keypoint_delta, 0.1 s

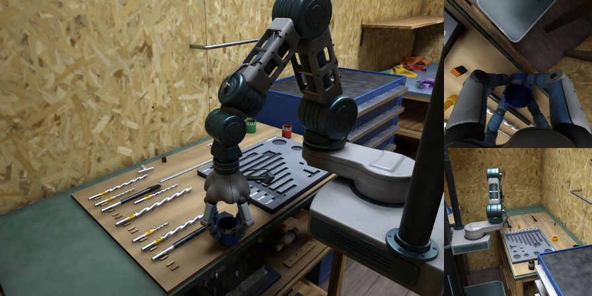R -1 512 655, 0 100 0, -73 0 -68, 54, tips 0 -36 157, 37 0 158, 0 37 158, -37 0 158. Base. Camera 567, -1 42 91, 100 3 0

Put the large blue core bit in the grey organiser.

R500500500487500488512500512t500509497i486500496m500486496r514500496 B500500500
